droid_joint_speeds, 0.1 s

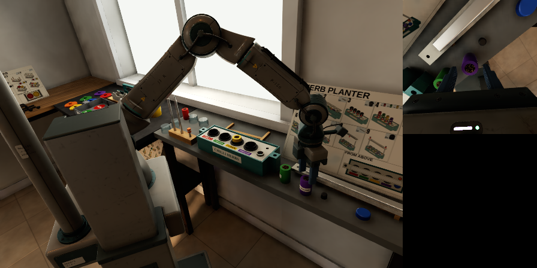R joints 90 47 -25 92 25 47 -27, -100 -539 80, 1 -1 -100, -99 14 -1, 52. Torso joints 569. Base. Camera -617 -125 624, 85 -17 -50, -27 -95 -14

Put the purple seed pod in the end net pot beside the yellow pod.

[0.02, 0.08, 0.04, 0.02, 0.04, -0.10, -0.03, 0.53, 0.000, 0.000, 0.000, 0.00]
